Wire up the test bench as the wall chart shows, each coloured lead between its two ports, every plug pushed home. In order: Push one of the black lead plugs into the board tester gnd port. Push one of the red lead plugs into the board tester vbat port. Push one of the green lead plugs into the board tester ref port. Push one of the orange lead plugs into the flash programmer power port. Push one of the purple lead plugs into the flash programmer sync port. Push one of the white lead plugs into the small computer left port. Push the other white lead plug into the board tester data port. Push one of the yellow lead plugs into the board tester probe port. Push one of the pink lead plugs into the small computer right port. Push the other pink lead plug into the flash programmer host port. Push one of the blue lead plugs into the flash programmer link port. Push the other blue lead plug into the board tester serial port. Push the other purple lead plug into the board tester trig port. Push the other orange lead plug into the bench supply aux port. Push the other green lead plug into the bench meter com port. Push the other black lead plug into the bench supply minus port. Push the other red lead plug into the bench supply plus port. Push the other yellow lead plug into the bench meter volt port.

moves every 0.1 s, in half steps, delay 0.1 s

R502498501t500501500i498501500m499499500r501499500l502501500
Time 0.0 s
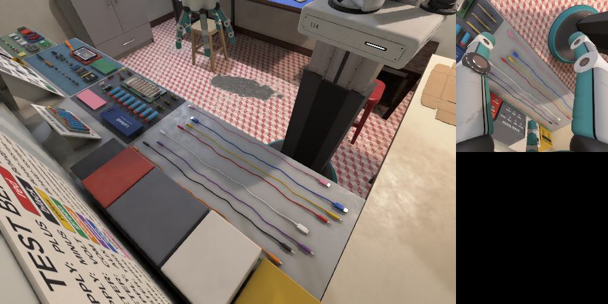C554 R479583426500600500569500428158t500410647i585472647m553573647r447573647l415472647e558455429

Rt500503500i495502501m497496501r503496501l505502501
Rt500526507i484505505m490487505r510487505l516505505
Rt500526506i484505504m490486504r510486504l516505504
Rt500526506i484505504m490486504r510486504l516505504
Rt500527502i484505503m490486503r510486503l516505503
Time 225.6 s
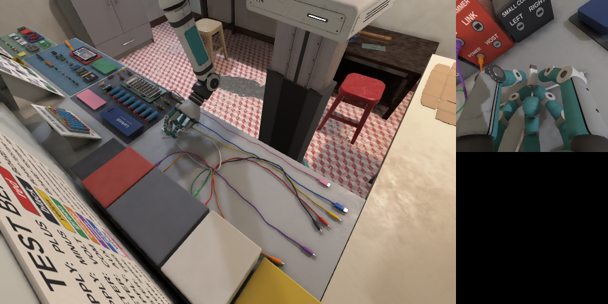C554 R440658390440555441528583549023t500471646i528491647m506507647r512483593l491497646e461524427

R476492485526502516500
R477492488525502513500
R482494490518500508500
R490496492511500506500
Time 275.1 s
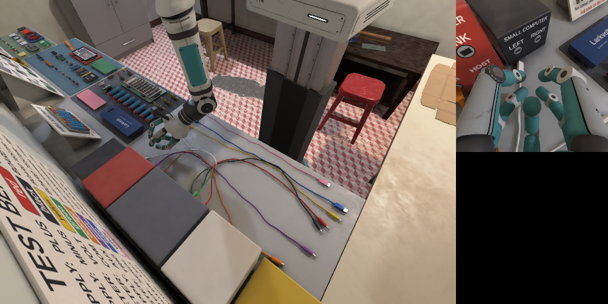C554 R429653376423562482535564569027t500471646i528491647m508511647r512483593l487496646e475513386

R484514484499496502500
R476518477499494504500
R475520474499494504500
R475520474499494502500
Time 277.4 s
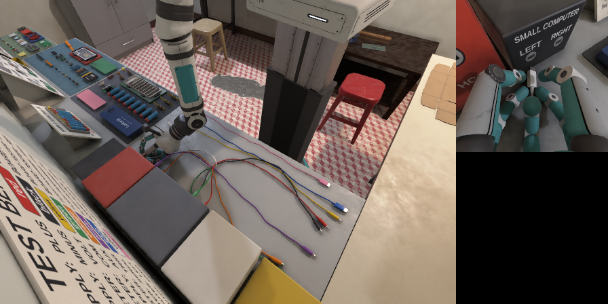C554 R419664367423559477529565570026t500471646i528491647m508511646r512483593l488495646e475525386

Rm495498499l503504499
Rm496498499l504503499
Rm497497499l504502499
hold
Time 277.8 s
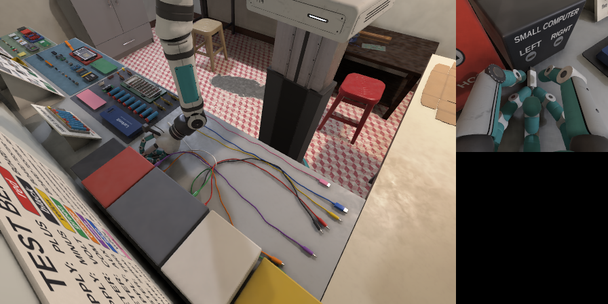C554 R419664367423559477529565570024t500471646i528491647m504508645r512483593l491498646e475525386

hold
Rm499496499l504500499
Rl505500498
Rm499496499
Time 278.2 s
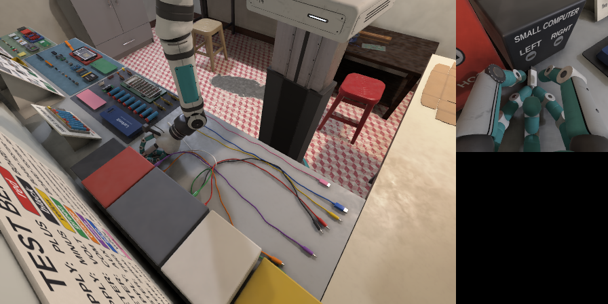C554 R420664367423559477529565570023t500471646i528491647m505507646r512483593l492498646e475525386

Rm498497499l503501499
Rm498499499l502502499
Rl501502499
R501494503
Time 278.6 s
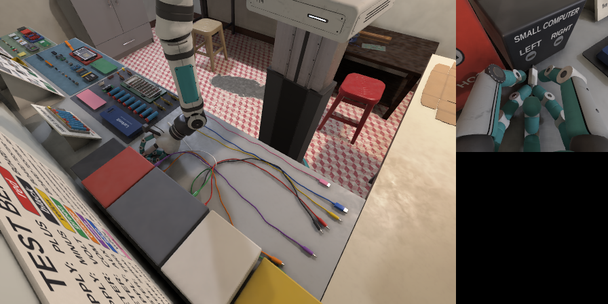C554 R419664367423559477529565570023t500471646i528491647m506506646r512483593l493496647e475525386

R502492505
R504488508
R506484515500504500500
R509484529500512500500
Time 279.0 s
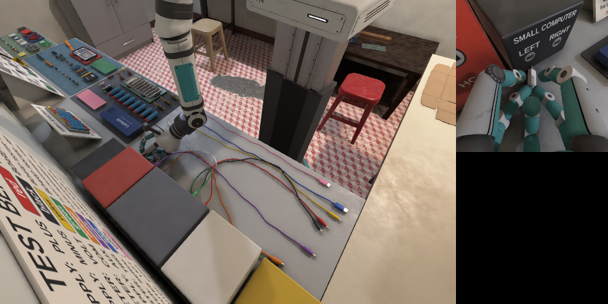C554 R420663368423559477529565570023t500471646i528491647m505506646r512483593l492497647e474524386

R513486541498520499500
R516490552499528497500
R518492559501532498500
R523494563501530498500
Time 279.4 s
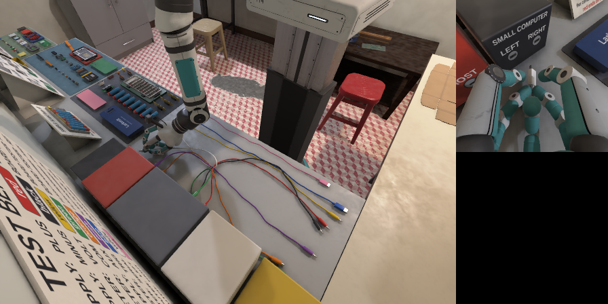C554 R422660376421560487539565565023t500471646i528491647m505506646r512483593l492497647e475521386

R529496563501526498500
R533496562501522498500
R537496559501516498500
R539496554501508498500
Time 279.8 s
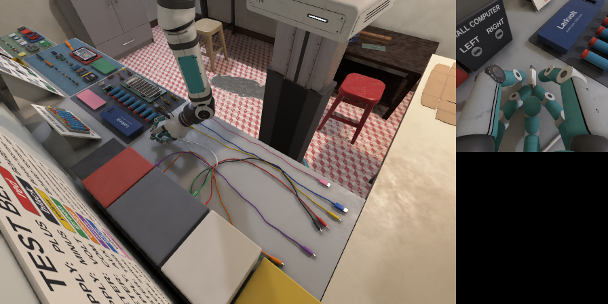C554 R428659390421561503552564556023t500471646i528491647m505506646r512483593l492497647e474519387

R543498547501500498500
R544498537501490498500
R545498528501482498500
R542498519501476498500
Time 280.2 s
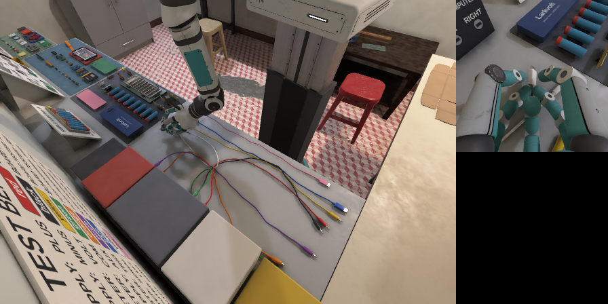C554 R436659400422563503553563556023t500471646i528491647m505506646r512483593l492497647e472519390

R538500513500476500500
R528500505498480499500
R518500502498484499500
hold
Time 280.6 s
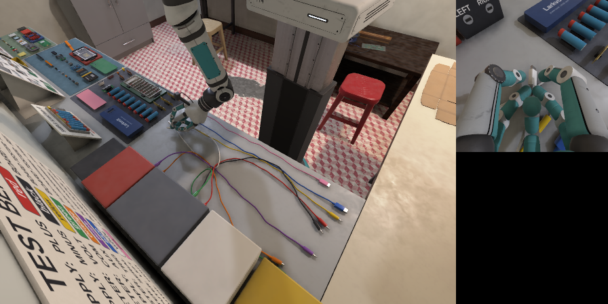C554 R444659402423563491544563564023t500471646i528491647m505506646r512483593l492497647e469521397

hold
hold
R502498501
hold
R499500502501502498500
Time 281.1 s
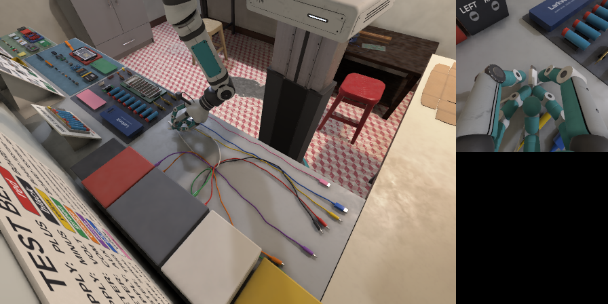C554 R445659402424563488542563565023t500471646i528491647m505506646r512483593l492497647e468522399

R499504502502504494500
R500508500501506490500
R500510500503508486500
R500508500502508488500
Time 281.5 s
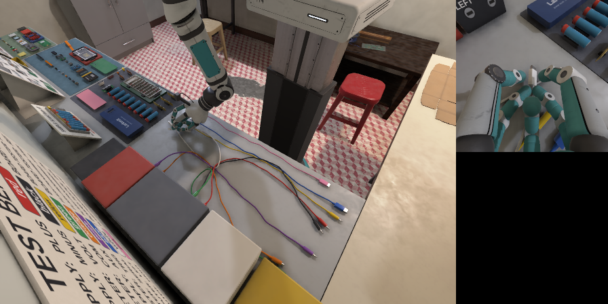C554 R445660402426566490546561565023t500471646i528491647m505506646r512483593l492497647e468520398

R500506500501506492500
hold
hold
hold
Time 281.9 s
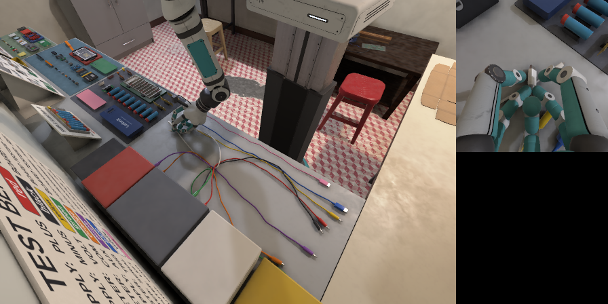C554 R445662402430571494552557563023t500471646i528491647m505506646r512483593l492497647e469518397

hold
Rm502504500l496499500
hold
Rl496499500
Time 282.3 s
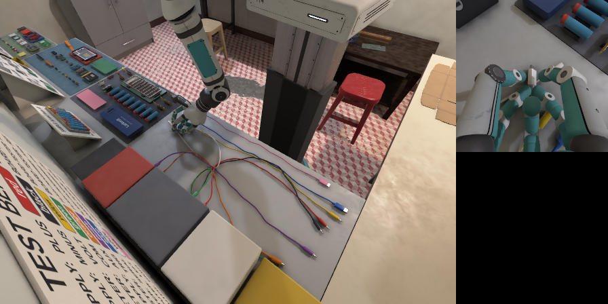C554 R445662402430571494552557563023t500471646i528491647m506507646r512483593l492497647e469518397

Rm502503500l496499500
hold
hold
hold
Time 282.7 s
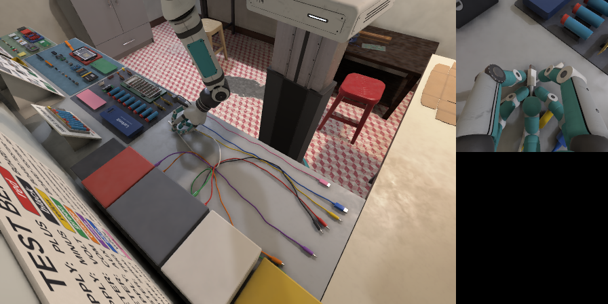C554 R445662402430571494552557563026t500471646i528491647m508511646r512483593l487495646e469518397

hold
hold
R499500502491500501500
R501500503484502503500
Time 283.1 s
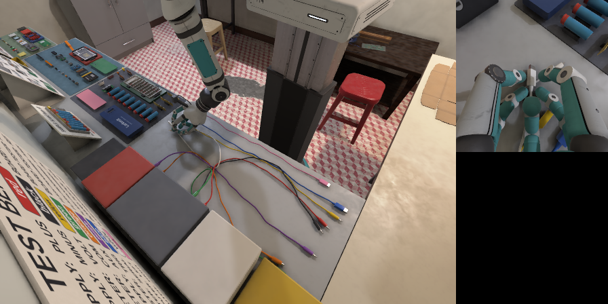C554 R445662402430571494552557563027t500471646i528491647m508511646r512483593l486495646e469518397

R501500504480504504500
R501500503479502505500
R501500503479502505500
R501502503479502505500
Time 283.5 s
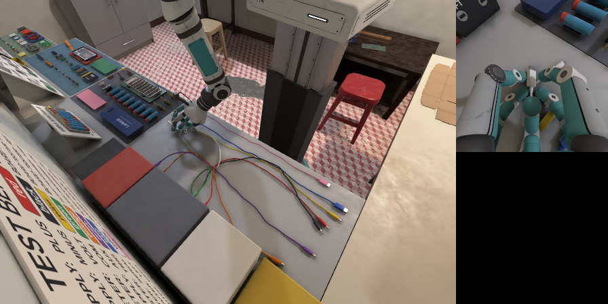C554 R445662402428568486552566554027t500471646i528491647m508511646r512483593l486495646e467521402

R501500503479502505500
R503500503482502504500
R501500503489500502500
R501500503496500501500m500501501
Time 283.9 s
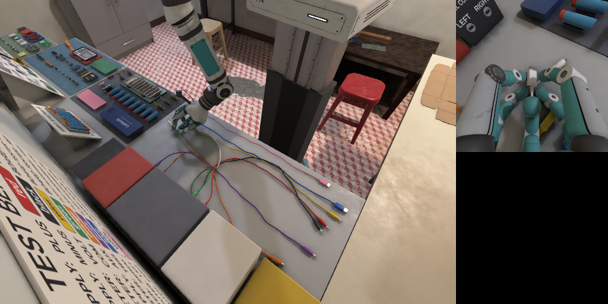C554 R445663402426563478551575543027t500471646i528491647m508511646r512483593l486495646e465525408

Rm499501501
Rm498501501
Rm498502501
Rl504502499
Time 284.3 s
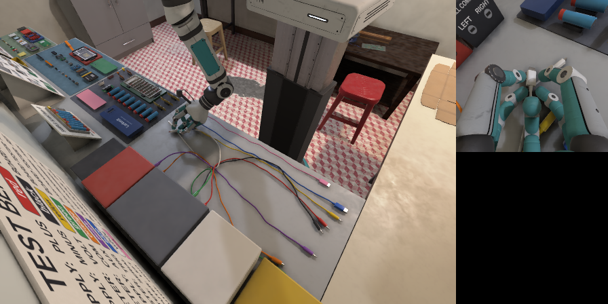C554 R445663402425563477551576542027t500471646i528491647m508511647r512483593l486495646e464526409

Rm496497499
hold
Rl504501499
R500498500m498496499l504501499
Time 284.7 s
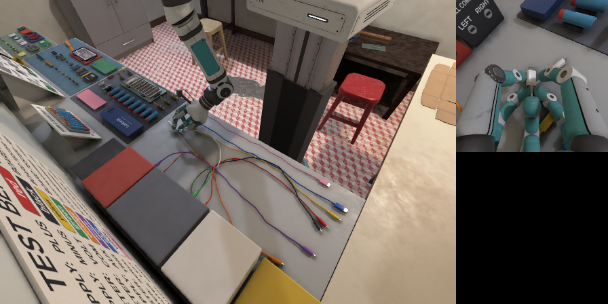C554 R445663402426563477551576542025t500471646i528491647m506509646r512483593l490497646e464526409

Rm498496499l504501499
hold
Rm499498499l503501500
hold
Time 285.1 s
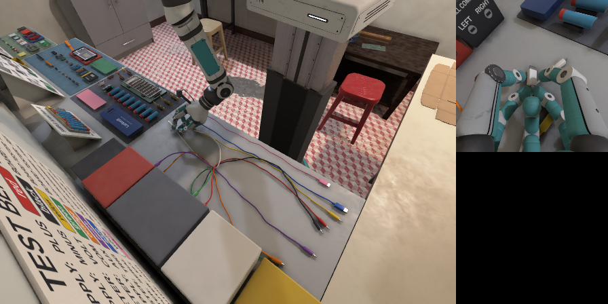C554 R445663402425563477551576542023t500471646i528491647m505507646r512483593l492497646e464526409

hold
hold
R502492501
R502484501
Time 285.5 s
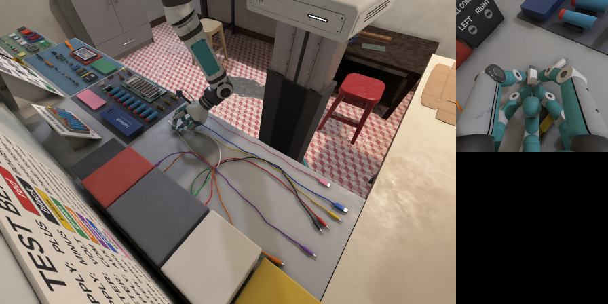C554 R445663402425562477551576542023t500471646i528491647m506507647r512483593l493497646e464526409

R502480501
R501482503
hold
R500496500
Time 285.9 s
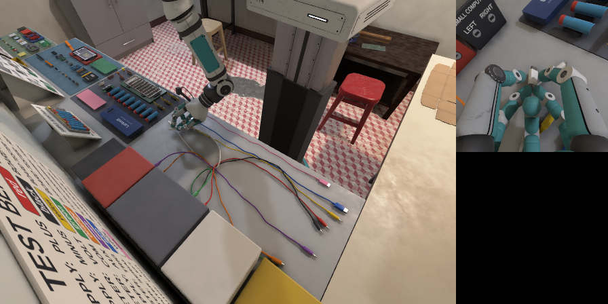C554 R445659402425563477551576542024t500471646i528491647m506507647r512483593l493497646e464523409

hold
hold
hold
R502500501502500501500
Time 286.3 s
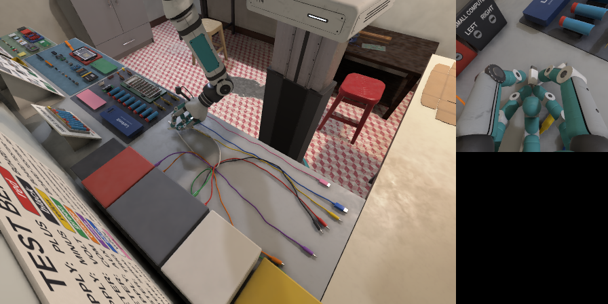C554 R445659402425563477551576542024t500471646i528491647m506507647r512483593l493497646e464522409

R504504501504500501500
R504510501508500501500
R504512501511500499500
R503510499509500499500
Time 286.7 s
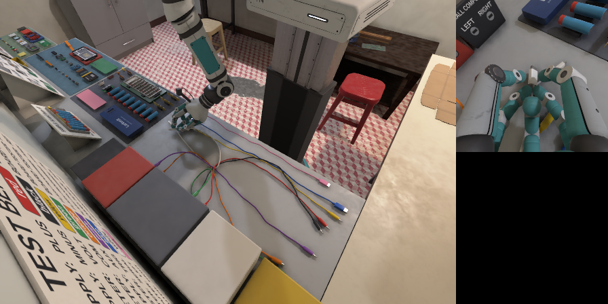C554 R445661402425563479550574545024t500471646i528491647m506507647r512483593l493497646e465523407

R502506501506500500500
hold
R503500503
R502500501
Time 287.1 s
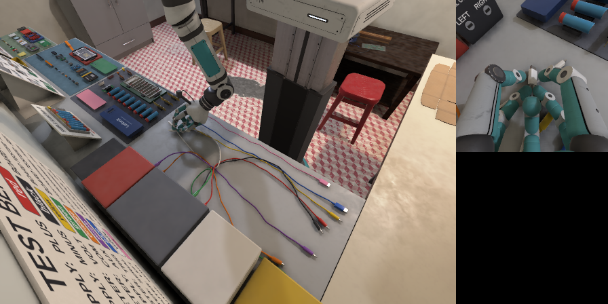C554 R445662402425564482550572548023t500471646i528491647m506507647r512483593l493497646e466524405

hold
hold
Rm502504500l496499500
hold
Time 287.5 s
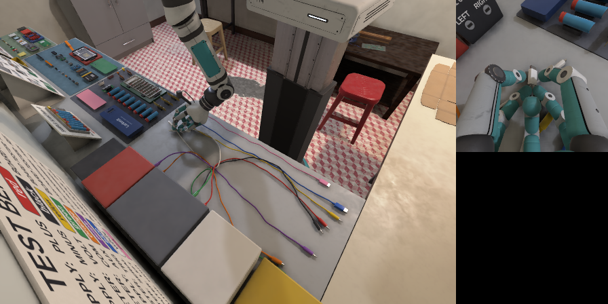C554 R445662402425564482550572548024t500471646i528491647m506507647r512483593l493497646e466524404

hold
Rl496499500
hold
Rl497500501
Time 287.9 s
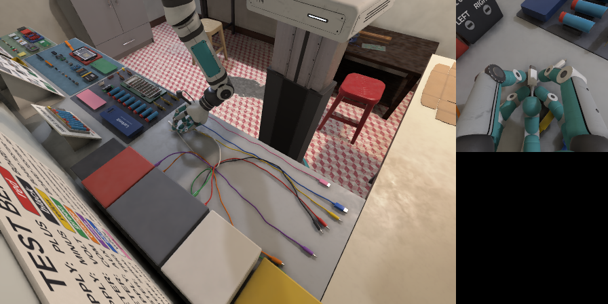C554 R445662402425564482550572548026t500471646i528491647m508511647r512483593l489496646e466524404

hold
hold
hold
R500500500504504501500
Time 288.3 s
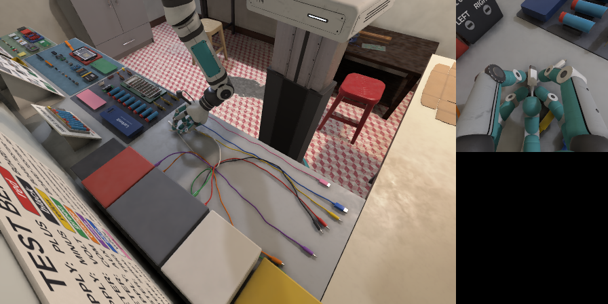C554 R445662402425564482550572548026t500471646i528491647m508511647r512483593l486496647e466524404

R500502500506506502500
R501504498508506501500
R501502498508506501500
hold
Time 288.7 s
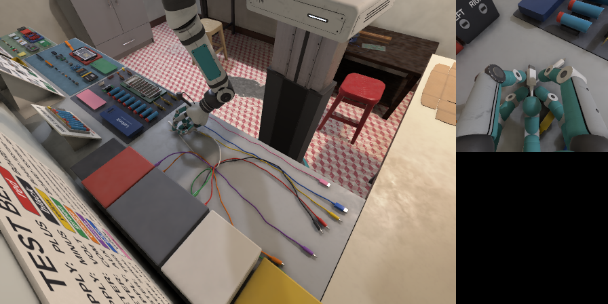C554 R445663402424564488551570549026t500471646i528491647m508511647r512483593l486496647e467525400

hold
R499500502
hold
hold
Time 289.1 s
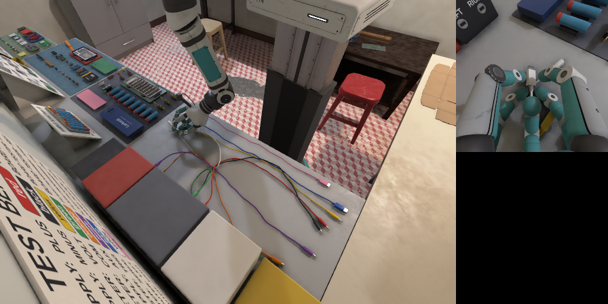C554 R445663402424564489552570549026t500471646i528491647m508511647r512483593l486496647e468525398

Rm501501499l502501499
Rm497497499l504501499
hold
Rl504501499
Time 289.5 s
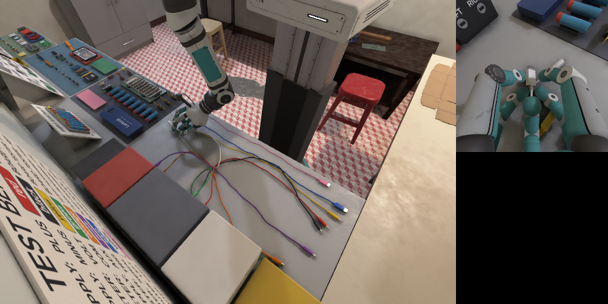C554 R445663402424564489552570549026t500471646i528491647m507510646r512483593l488496646e468525398

Rm498497499l504501499
Rm498497499l504501499
Rl504501499
hold
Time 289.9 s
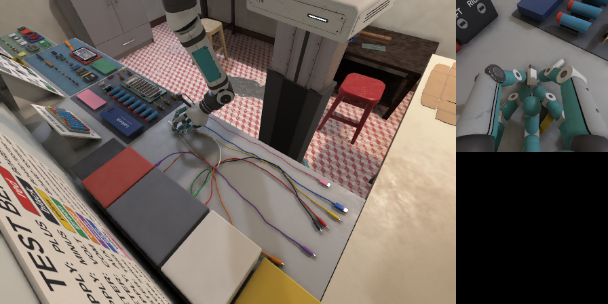C554 R445663402424564489552570549024t500471646i528491647m506507646r512483593l491497646e468525398

hold
R501490503
R501484503
R500482500
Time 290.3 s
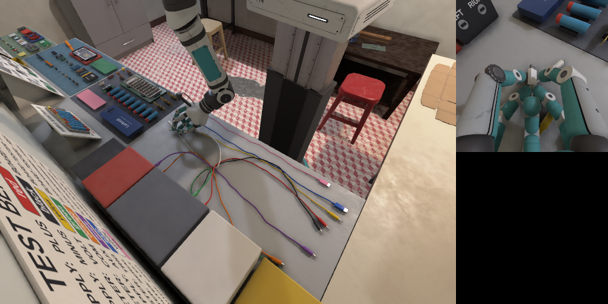C554 R445662402424564489552570549023t500471646i528491647m506507646r512483593l492497646e468524398

R502484501
R501488503
hold
hold
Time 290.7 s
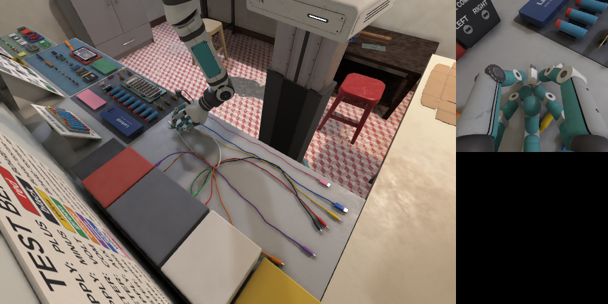C554 R445659402424564489552570549023t500471646i528491647m506507646r512483593l492497646e468521398

hold
R496498494499496502500
R488496487499492502500
R477492479498486499500
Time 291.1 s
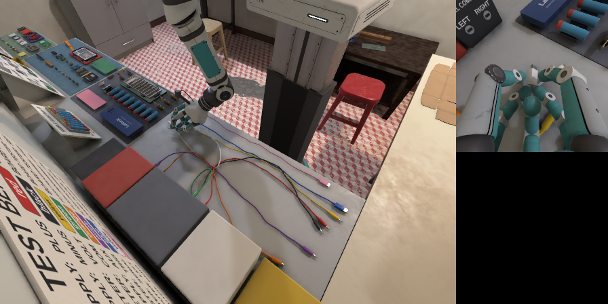C554 R444659401424564488550570550024t500471646i528491647m506507646r512483593l492497646e468521398

R469490472498480499500
R462490468497476501500
R457490464496470501500
R457490464496468501500
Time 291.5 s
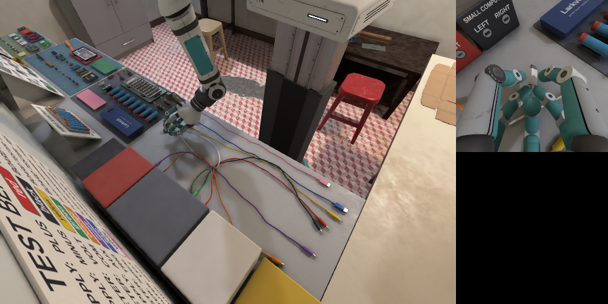C554 R437658394426563475542571556023t500471646i528491647m506507646r512483593l492497646e467518402

R461492467496466501500
R461494467496464501500
R460494469496462499500
R462494470496464499500
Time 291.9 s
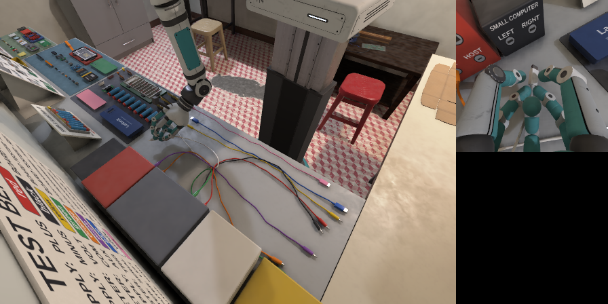C554 R428657386435562456527573563023t500471646i528491647m506507646r512483593l492497646e464516411

R465494473496464501500
R469496474497464501500
R472498478497466501500
R475500481498470499500
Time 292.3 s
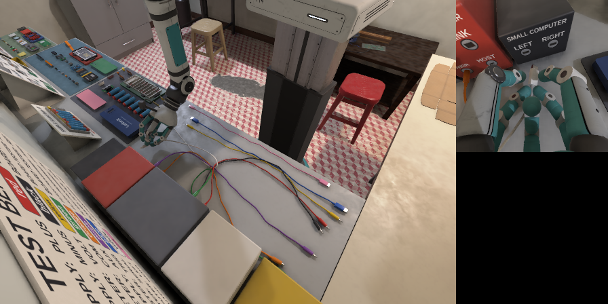C554 R421656379449561440509574567024t500471646i528491647m506507646r512483593l492497646e462516418

R480500485498474499500
R485498488499480502500
R492498493499486502500
R497498497
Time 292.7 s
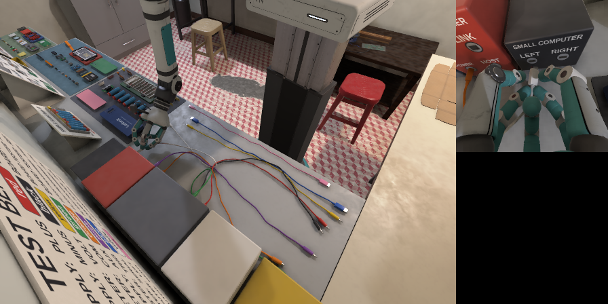C554 R417656375460560431497574567024t500471646i528491647m506507646r512483593l492497646e462518421

hold
hold
hold
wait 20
R503498499503500503500
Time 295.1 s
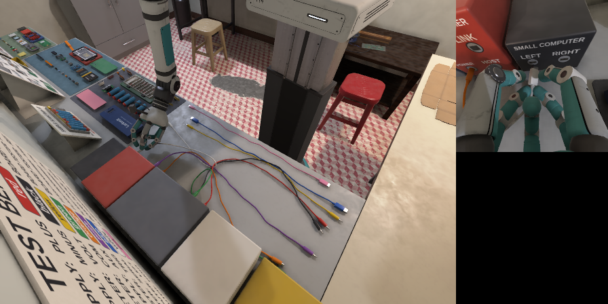C554 R417656375461560430496574567024t500471646i528491647m506507646r512483593l492497646e462519422

R503498499507498509500
R504498499516498516500
R504498499521498520500
R503498497524498523500
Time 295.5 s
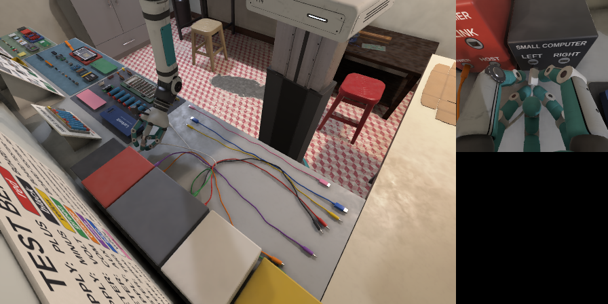C554 R417656375456562435489568572024t500471646i528491647m506507646r512483593l492497646e462518420

R503498497525496526500
R504498499525496526500
R504498499525496526500
R505498498525496526500
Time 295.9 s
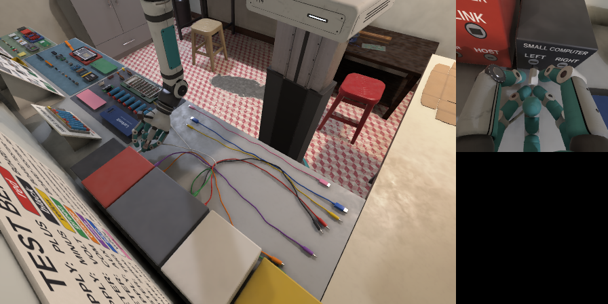C554 R417656375446564445476551582024t500471646i528491647m506507646r512483593l492497646e463516413

R503500497525496526500
R503500497525496526500
R503500497523496525500
R501500496523496525500
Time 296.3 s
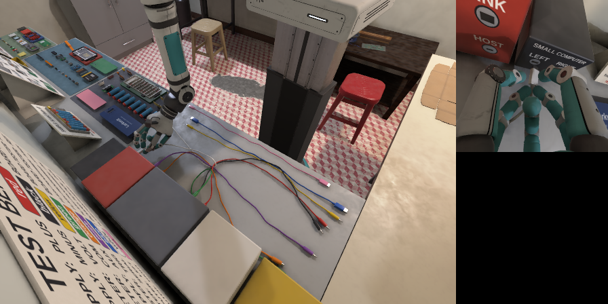C554 R417657374436562454465530589024t500471646i528491647m506507646r512483593l492497646e465516406

R501500496521496524500
R501500498517496519500
R502500501512498513500
hold
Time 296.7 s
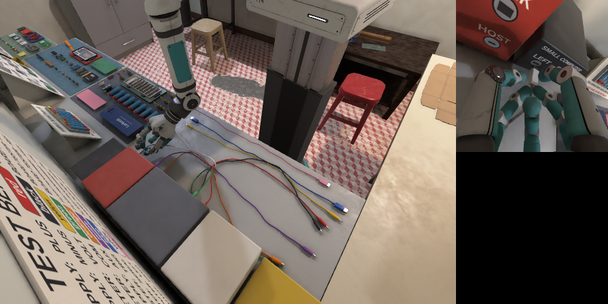C554 R417657373428558461459511591024t500471646i528491647m506507646r512483593l492497646e467519401

hold
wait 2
R500498500502498505500
R498498499505496510500
R501498498507496511500
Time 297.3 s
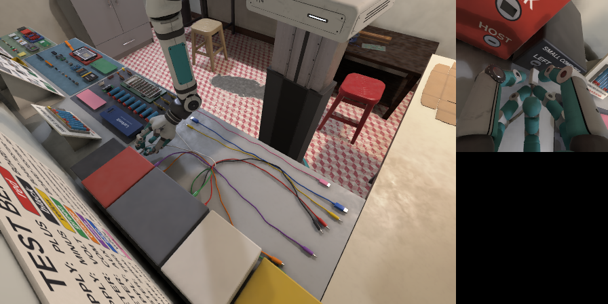C554 R417657373427556462458508591024t500471646i528491647m506507646r512483593l492497646e468520400

R501498498507496511500
R502498501504498508500
hold
hold
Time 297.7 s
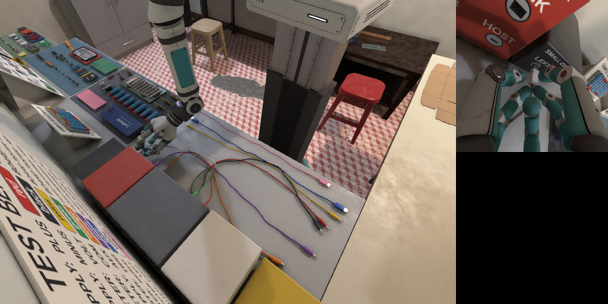C554 R417657373424553462456501590024t500471646i528491647m506507646r512483593l492497646e468522399

hold
R500500500
R498500499
R498500499
R498498499
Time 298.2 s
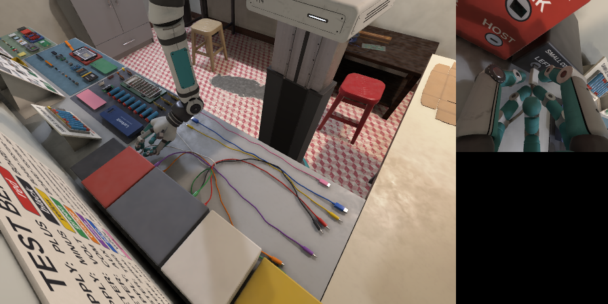C554 R416657373424552462456501590024t500471646i528491647m506507646r512483593l492497646e468522399

R499498497
R499498497
R499498497m497497499
Rm496496498
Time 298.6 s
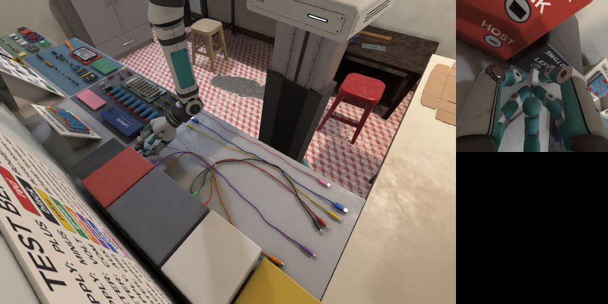C554 R416657372424552462456501590024t500471646i528491647m506507646r512483593l492497646e468523398

hold
Rm495494496
Rm495493495
hold
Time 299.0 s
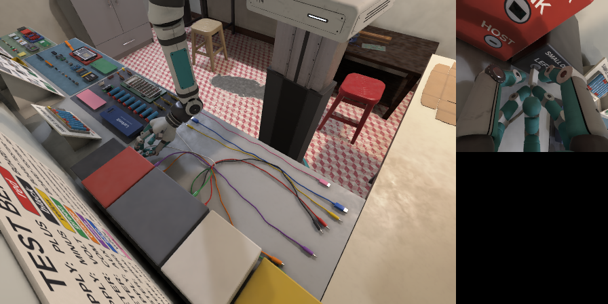C554 R416657372424552462456501590023t500471646i528491647m504507647r512483593l491497647e468522398

hold
R498498499497500497500m495493495
R497498501493500491500
R497496501484500484500m496493495
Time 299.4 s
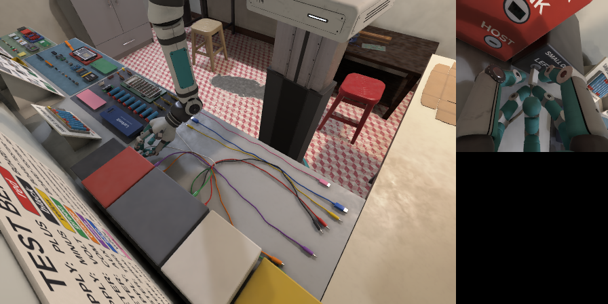C554 R416657372425553461456503590023t500471646i528491647m504506646r512483593l491497647e468522398

R497496503480500478500m496493495
R497496503479498476500
R495496502479498476500m495493495
R496496501484500480500
